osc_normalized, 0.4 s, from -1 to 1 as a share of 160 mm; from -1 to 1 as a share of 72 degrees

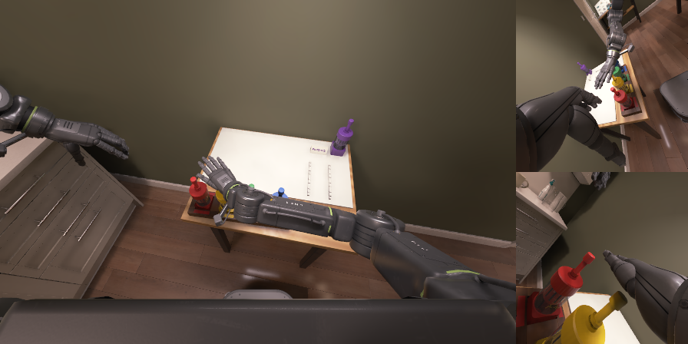R 461 138 1006, 37 29 -88, 69 54 48, 25, tips 47 87 63, 22 121 81, 4 129 85, -15 122 82, -33 104 72. L 437 390 1168, 0 1 -100, -26 97 0, 81, tips 13 10 103, 18 -89 104, 3 -90 105, -11 -90 102, -24 -88 86. Base. Head 0 55. Camera 126 1 1558, 57 0 -82, 0 -100 0

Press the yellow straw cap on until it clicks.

[-0.001, -0.001, -0.005, 0.000, 0.000, 0.000, 0.38, 0.000, 0.000, 0.000, 0.000, 0.000, 0.000, 0.000, 0.000, 0.000, 0.000, 0.000, 0.000, 0.000, 0.000, 0.000, 0.000, 0.004, -0.001, 0.000, 0.000, 0.000, -1.00, 0.000, 0.000, 0.000, 0.000, 0.000, 0.000, 0.000, 0.000, 0.000, 0.000, 0.000, 0.000, 0.000, 0.000, 0.000, 0.000, 0.000, 0.000, 0.000, 0.000]
